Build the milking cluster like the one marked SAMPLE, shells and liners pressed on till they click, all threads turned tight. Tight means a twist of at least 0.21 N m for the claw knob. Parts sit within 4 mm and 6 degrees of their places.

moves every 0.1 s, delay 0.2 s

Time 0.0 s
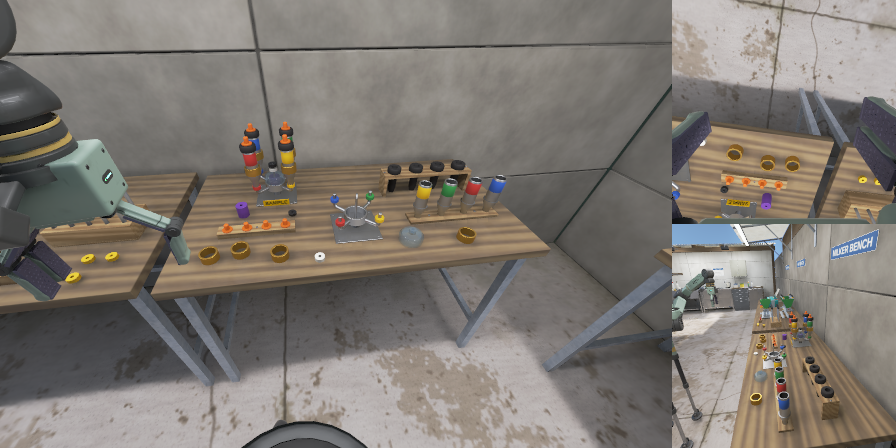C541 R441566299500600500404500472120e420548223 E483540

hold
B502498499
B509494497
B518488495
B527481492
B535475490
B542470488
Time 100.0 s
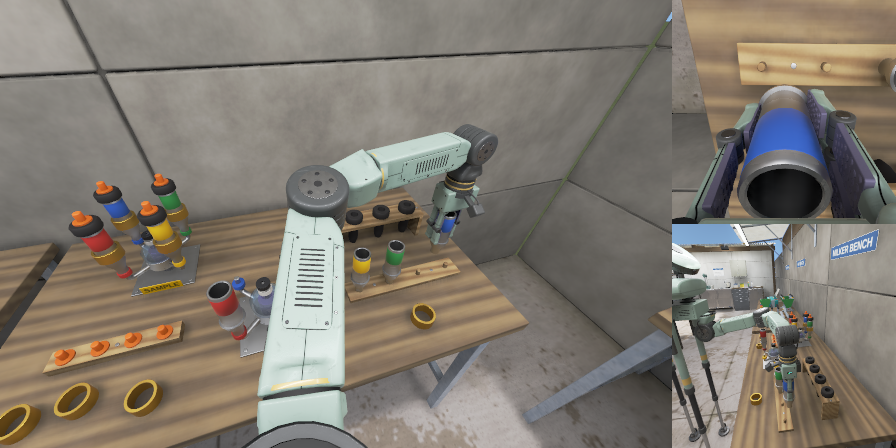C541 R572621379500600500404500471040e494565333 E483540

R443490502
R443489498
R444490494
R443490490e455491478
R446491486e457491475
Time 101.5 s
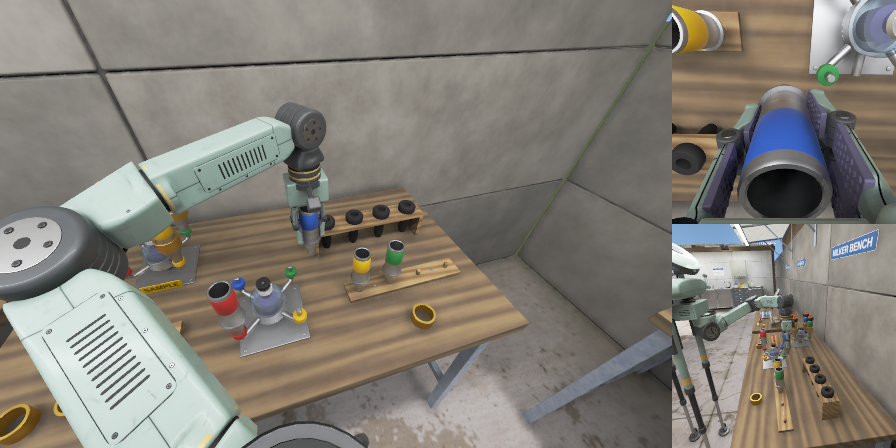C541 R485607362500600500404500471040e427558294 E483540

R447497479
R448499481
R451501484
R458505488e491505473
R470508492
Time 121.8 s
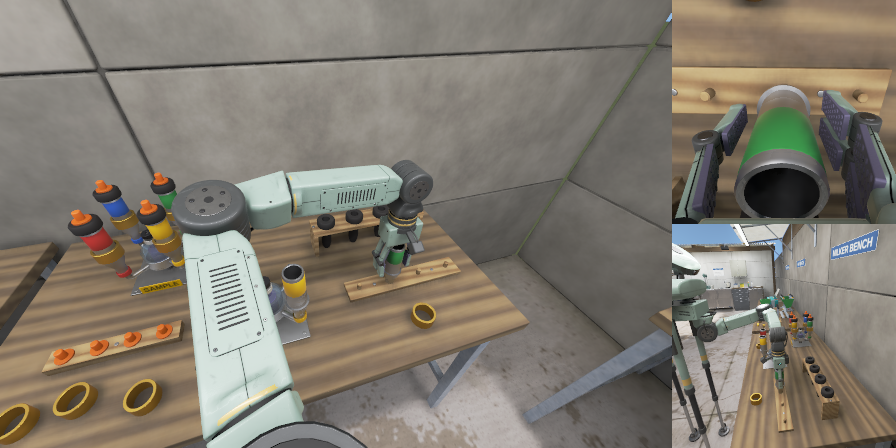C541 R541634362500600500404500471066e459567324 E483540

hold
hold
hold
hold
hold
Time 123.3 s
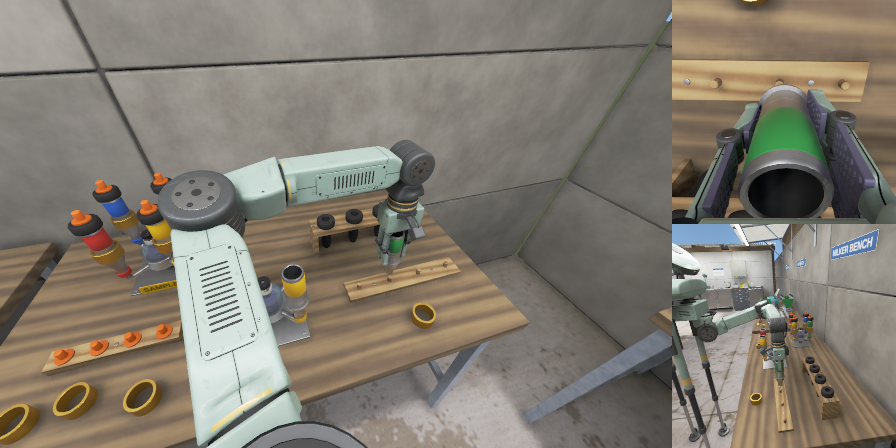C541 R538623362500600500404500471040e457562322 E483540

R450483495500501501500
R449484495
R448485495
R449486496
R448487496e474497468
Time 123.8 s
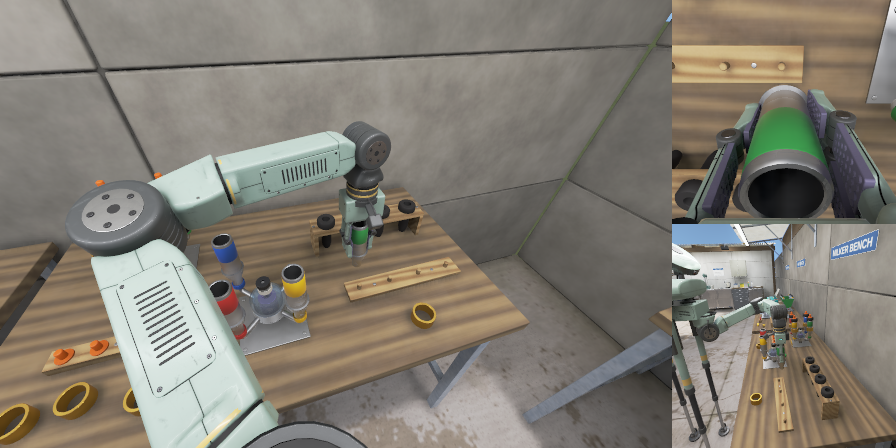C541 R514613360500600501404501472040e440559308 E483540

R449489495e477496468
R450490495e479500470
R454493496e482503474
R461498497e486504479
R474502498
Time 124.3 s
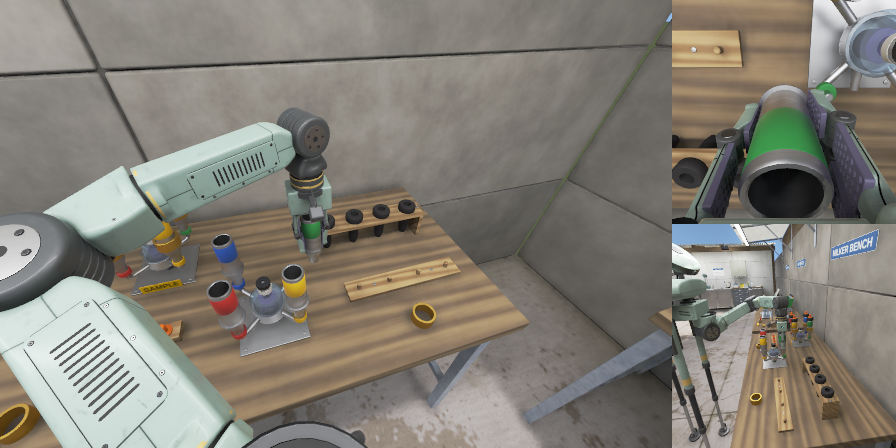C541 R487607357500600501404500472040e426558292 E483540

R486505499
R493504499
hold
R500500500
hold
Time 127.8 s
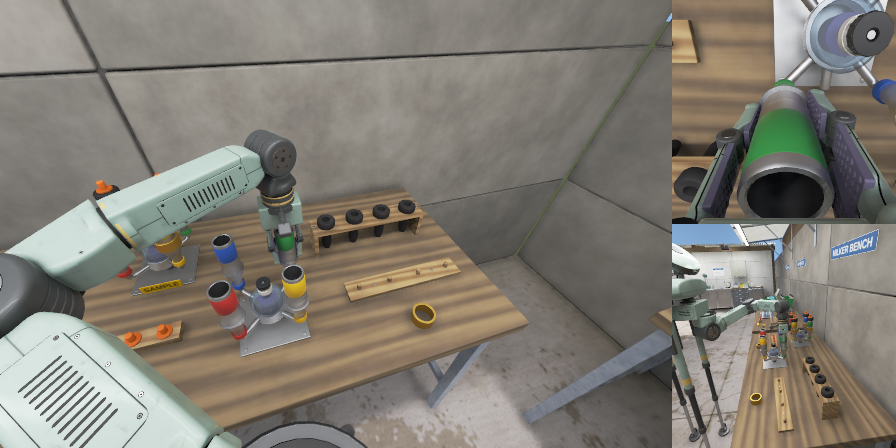C541 R475616356500600500404500472040e420564285 E483540

hold
hold
hold
hold
hold
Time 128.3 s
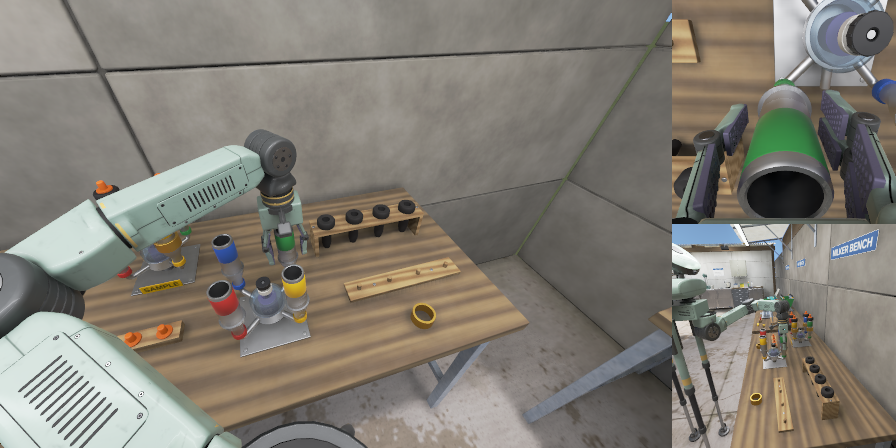C541 R475616356500600500404500472069e420564285 E483540

R500497499
R500489499
R500478498500499500500
R500466494
R500458487500498500500
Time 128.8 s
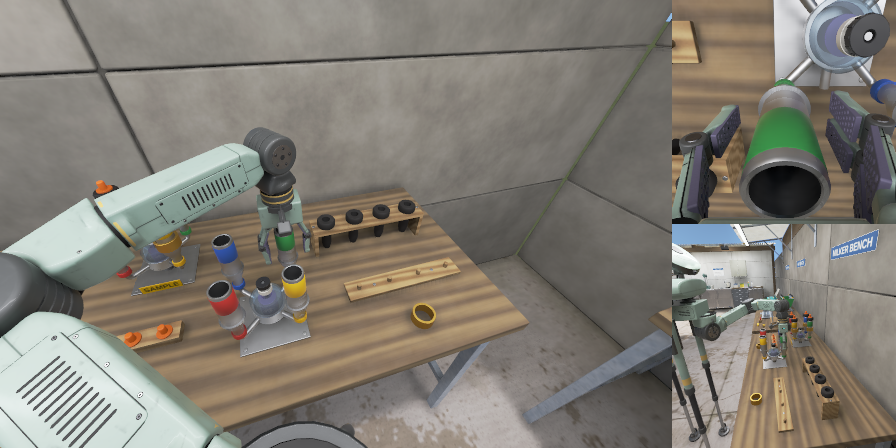C541 R475614356500600500404500472078e420563285 E483540

R499456476500498500500
R498459466500497500500
R494467459499496500500
R488475454499495500500
R480483453499494500500
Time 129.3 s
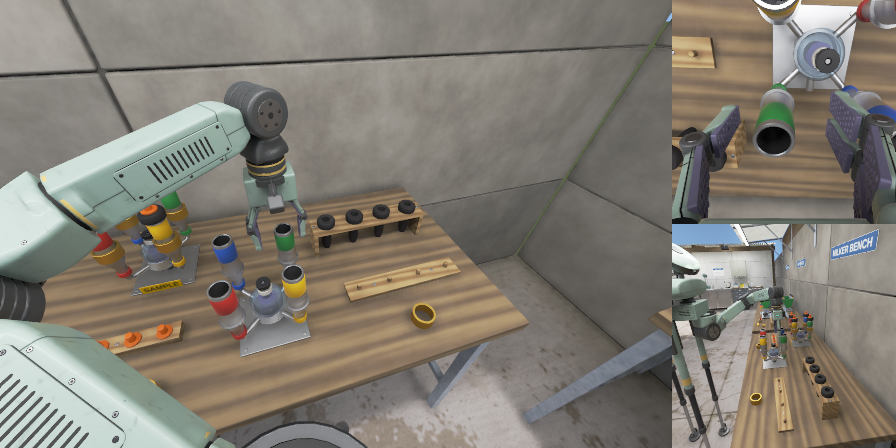C541 R474594347500600501405500468078e420554277 E483540

R473489455499494499500
R465494458499495499500e490508448
R459498461499495500500e496500440
R455501466499494500500e501499442
R452503471499494500500e506496444
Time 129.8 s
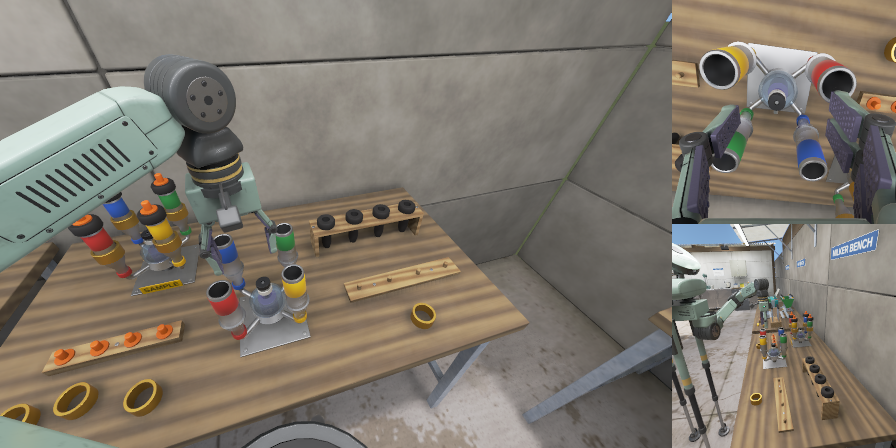C541 R463585324500600501409501459078e414554253 E483540

R452508475499495500500e506501453
R451512476499494501500e507504457
R453518478500494501500e509504461
R454524479500495500500e507509466
R459529480500496500500
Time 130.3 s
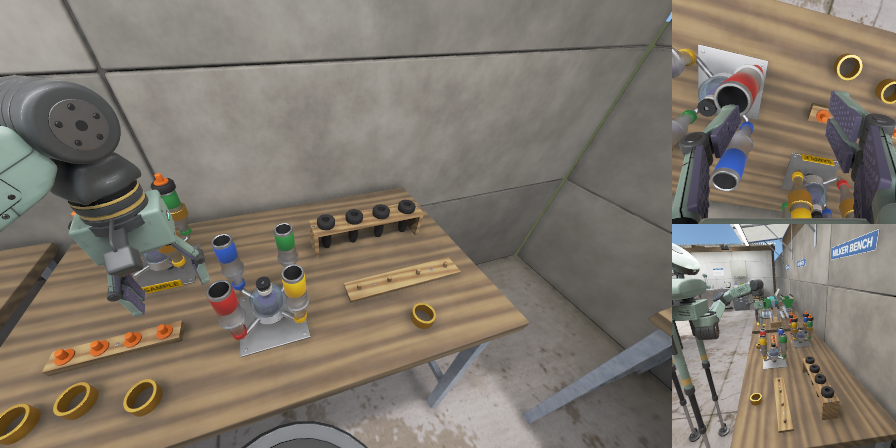C541 R438588308500600500413500450078e416554225 E483540

R463536481500496501500
R469541482500496501500
R476545483499497501500
R482549486500497501500
R486551489
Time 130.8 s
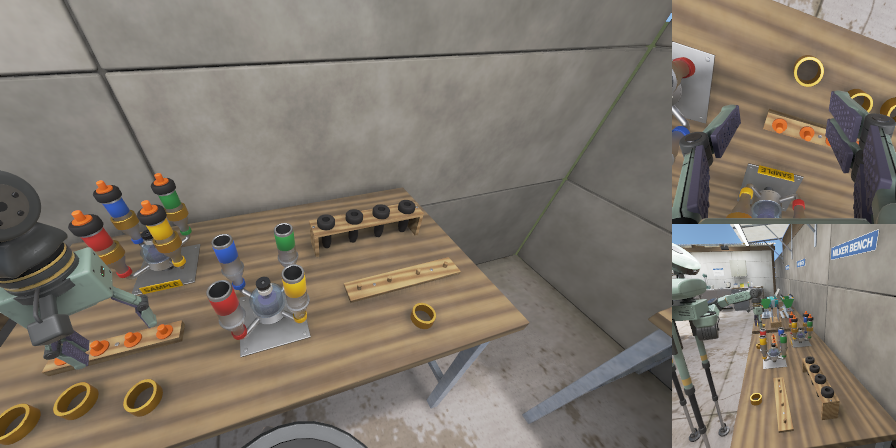C541 R419602299500600501417501444078e418565210 E483540

R490551492500499500500e502524490
R494547494
R497537497
R499528499500499501500
R499523499
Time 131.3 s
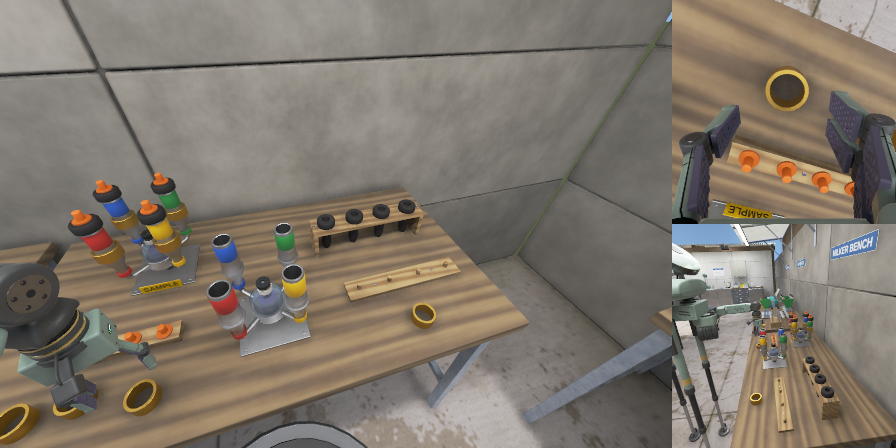C541 R410631292501600500420501441078e419579203 E483540

R499516499
R500508500
hold
hold
hold
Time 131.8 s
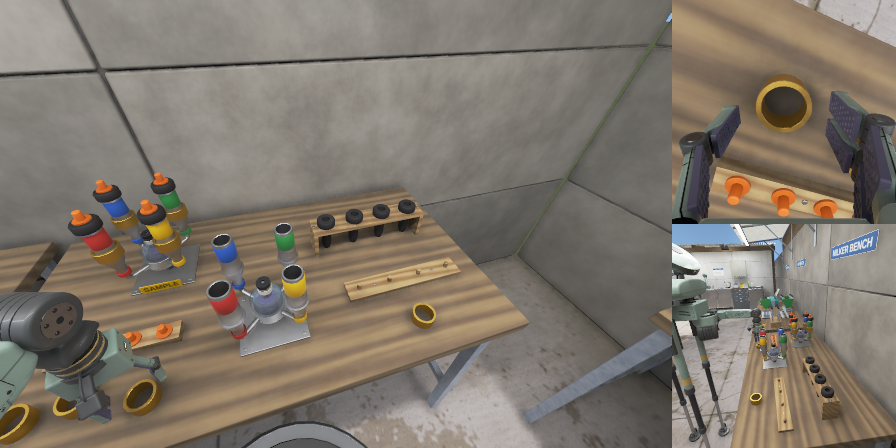C541 R410641292500600500420500440078e419584202 E483540

hold
R500503500
R499508500
R500513500
R500516500
R500515500
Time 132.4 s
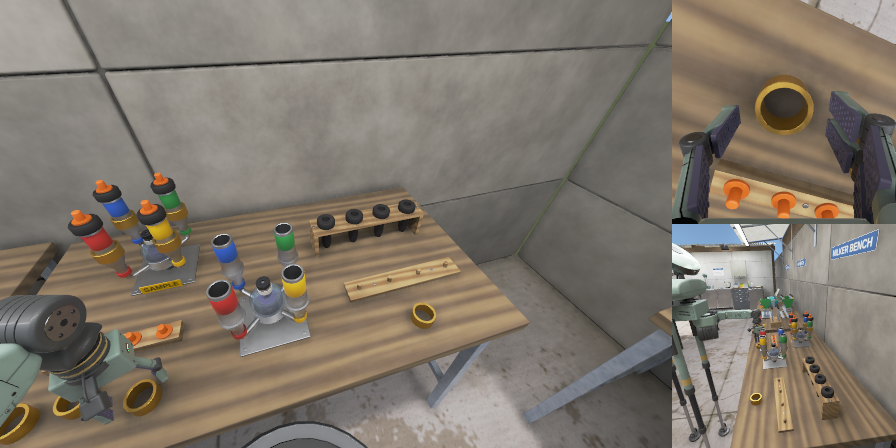C541 R410643292500600500420500440078e419584202 E483540

R500513500
R500508500
R500505500
hold
hold
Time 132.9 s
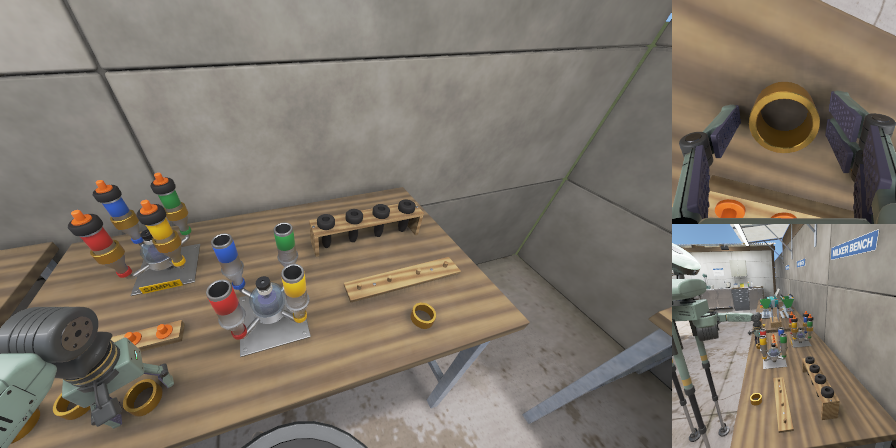C541 R410650292500600500420500440078e419588202 E483540

hold
R500500500500500500468
hold
hold
hold
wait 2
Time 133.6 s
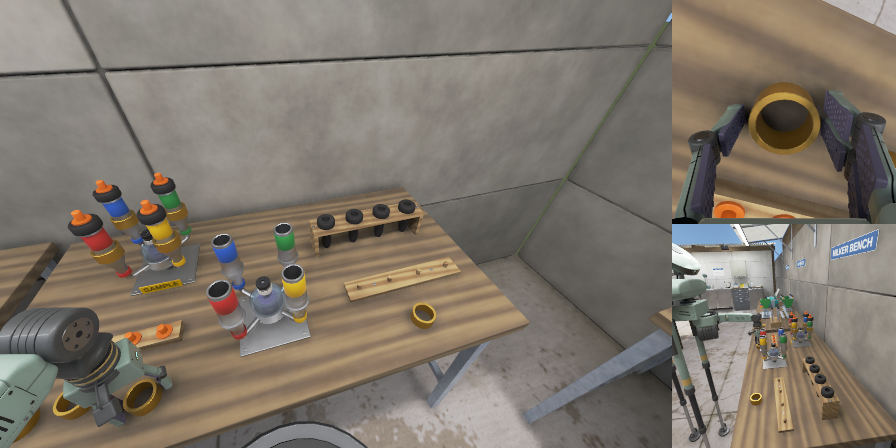C541 R410650292500600500420500440066e419588202 E483540

hold
hold
hold
hold
R500496500
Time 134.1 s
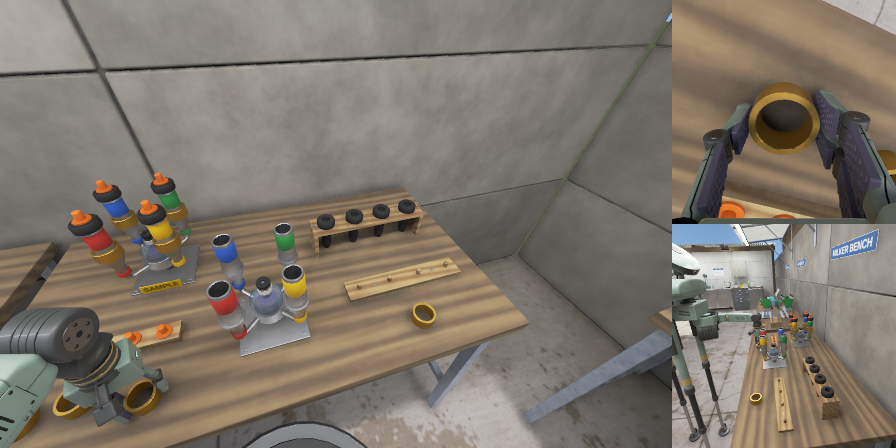C541 R410650292500600500420500440055e419588202 E483540

R500488500
R500475500
R501460500500501500500
R503449501
R505444503500501500500
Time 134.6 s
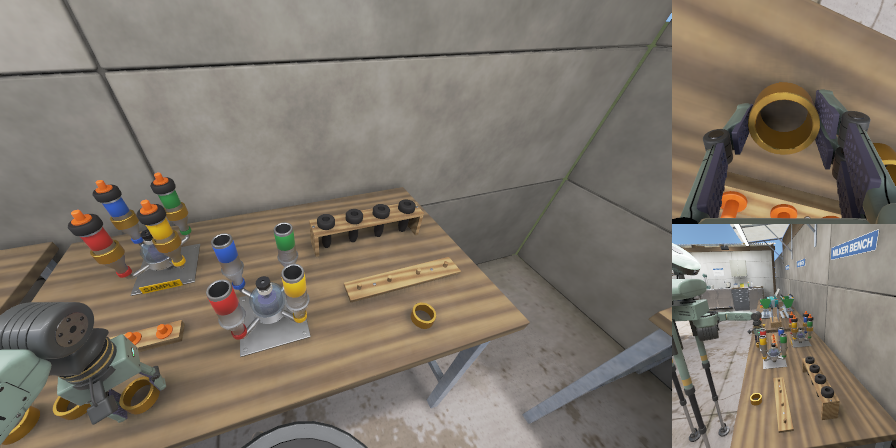C541 R410645292500600500420500440055e419585202 E483540

R508443505500502500500
R511443507500503500500
R516445509500504500500
R520448512500505499500e504459514
R526453515500506499500e505458517
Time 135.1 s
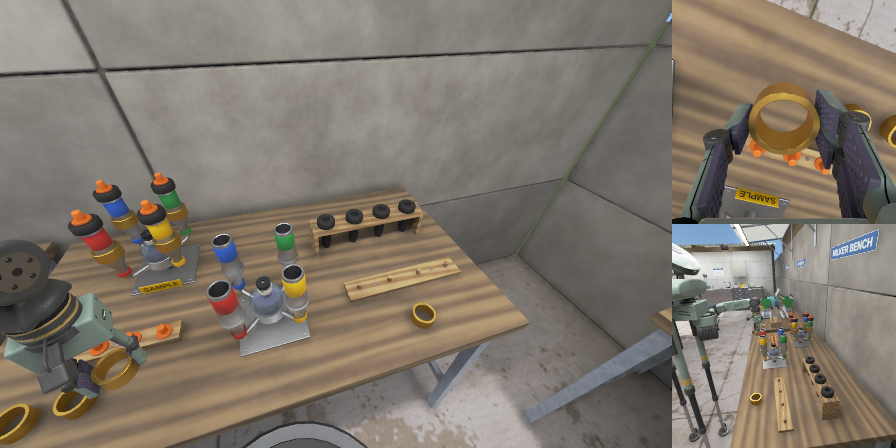C541 R413617294499600500418500443055e419570204 E483540

R533458519500507500500e503465522
R539466523500509500500e497478528
R543474526500510500500e493486534
R545481526500511499500
R545486526500510499500e492493540
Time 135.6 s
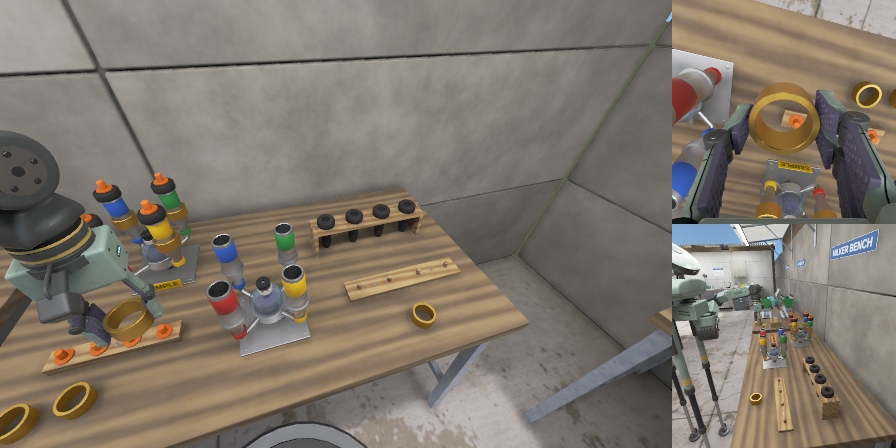C541 R426594301499600500413499451055e420553215 E483540

R540493523500509500500
R533502519500508500500
R522508512500505499500
R511510506
R504508503501501500500
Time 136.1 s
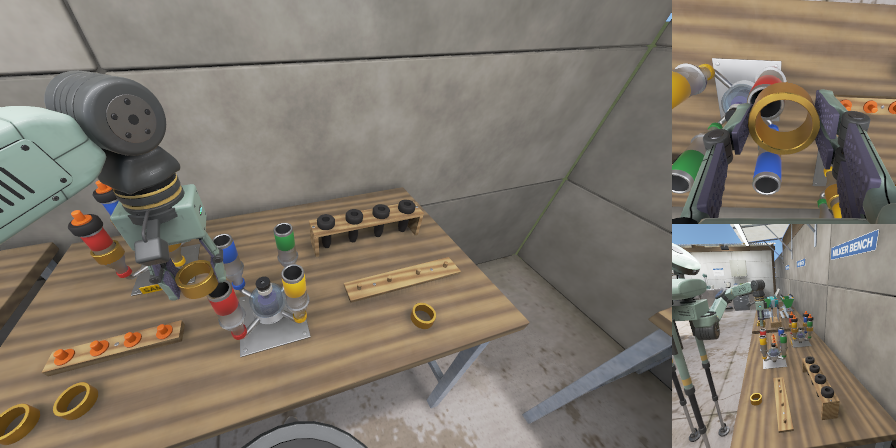C541 R450587315499600500405499469055e417548234 E483540

R501504501
R500501500
hold
hold
R500503500500500499500
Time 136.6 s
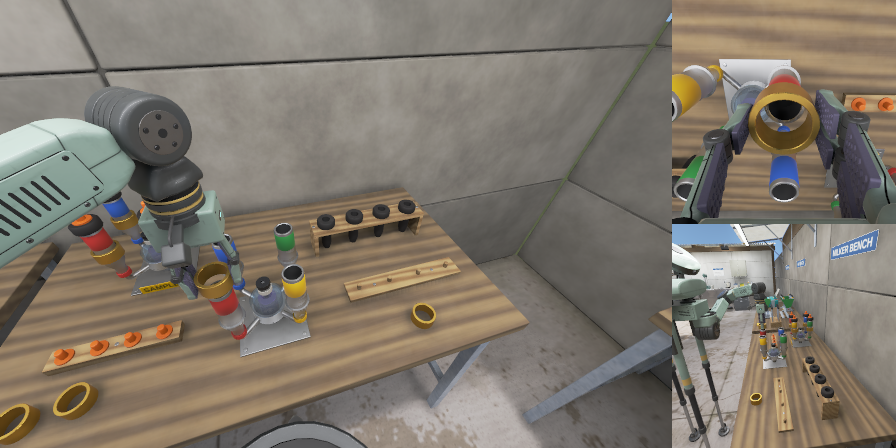C541 R453591317499600500404500472055e416549236 E483540

R499507500
R499509500
R500510500
R500514500
R500519500
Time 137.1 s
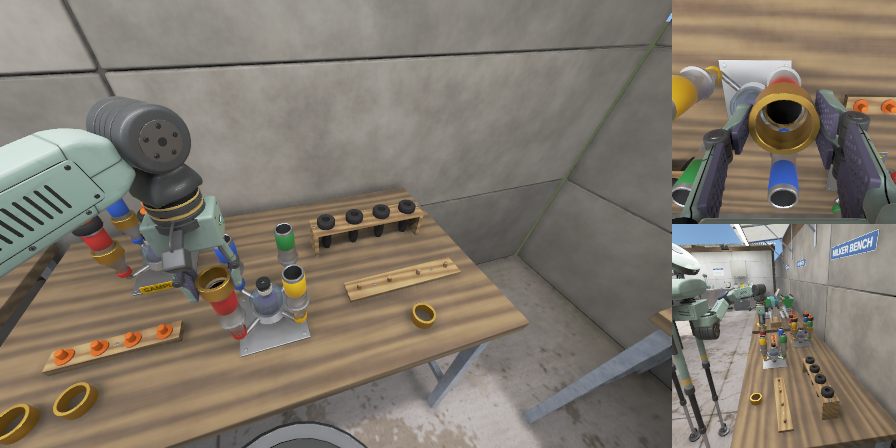C541 R453594317501600500404501472055e416551236 E483540

R500526500e497509499
R500531500e497510499
R500530500e496511499
R500526500e497510500
R500519500
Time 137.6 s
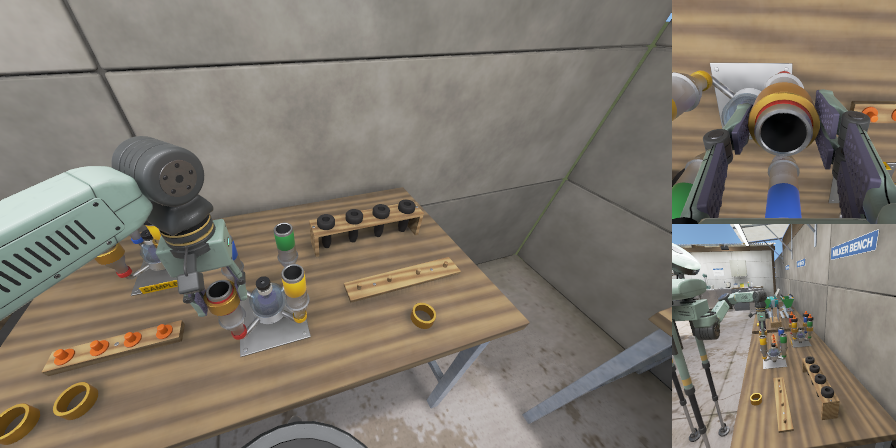C541 R453605317500600500404500471055e414556236 E483540

R500513499
R500508500
R500505500
R500502500
hold
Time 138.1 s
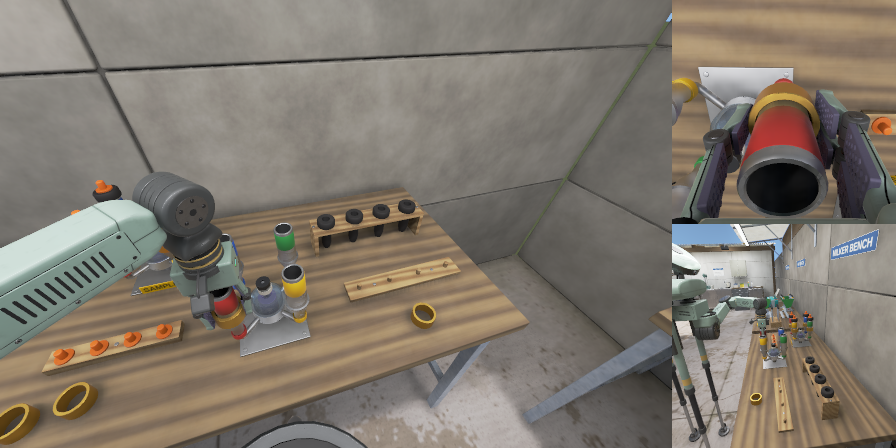C541 R453615317500600500404500472055e413560236 E483540

hold
E509501
E532503
E562505
E584507
E587507
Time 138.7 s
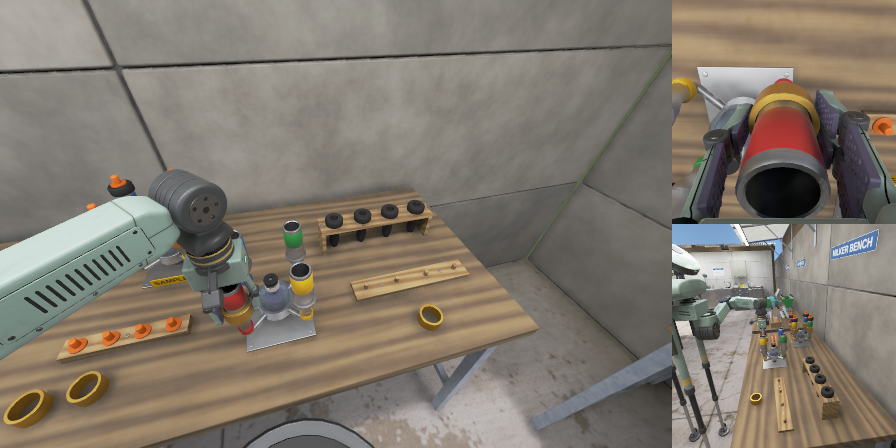C542 R459616320500600500402500478055e413560242 E487540

E566505
hold
hold
hold
hold
